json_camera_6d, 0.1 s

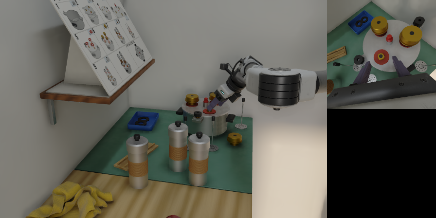R 204 -15 1317, -44 58 69, 69 -28 67, 60. Base. Camera 633, -1 -92 -38
{"arm": {"position": [0.204, -0.015, 1.317], "rotation": [-0.582, -0.766, 0.272, 0.687, -0.284, 0.669], "gripper": 0.060}, "base": [0.000, 0.000, 0.000]}

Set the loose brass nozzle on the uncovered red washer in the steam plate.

{"arm": {"position": [0.231, -0.010, 1.298], "rotation": [-0.569, -0.664, 0.485, 0.763, -0.207, 0.613], "gripper": 0.060}, "base": [0.000, 0.000, 0.000]}
